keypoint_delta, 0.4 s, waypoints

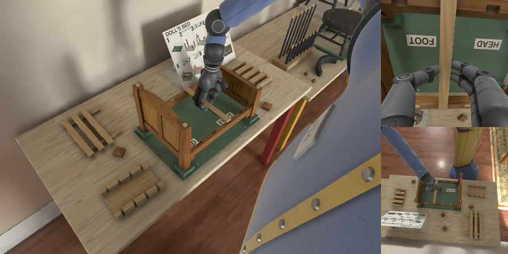R 89 816 819, -4 100 -3, -74 -5 -67, 20, tips 0 -21 175, 15 21 177, -15 22 177. Base. Camera 1694, 2 77 64, 100 -2 0

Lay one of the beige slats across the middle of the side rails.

R500508500489500491511501510t500519492i500485495m500484495 B500500500
